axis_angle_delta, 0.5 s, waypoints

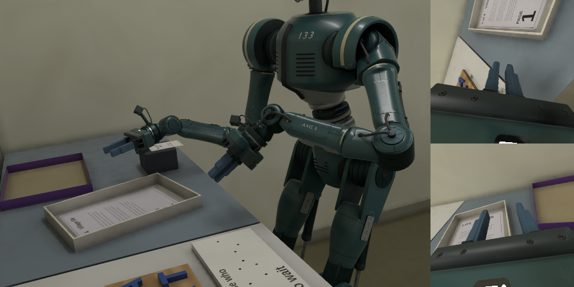R 621 -266 963, 99 4 -16, 3 -100 -7, 50. L 469 93 943, 73 -30 -62, -67 -13 -73, 13. Base. Camera 1049 1135 1385, -47 -83 -29, -85 51 -9

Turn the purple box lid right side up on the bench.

right position: 10.5 -8.5 -4.7; rotation: -0.03 0.89 -0.46 26.6
left position: 0.0 0.0 0.0
base: 0.0 0.0 0.0
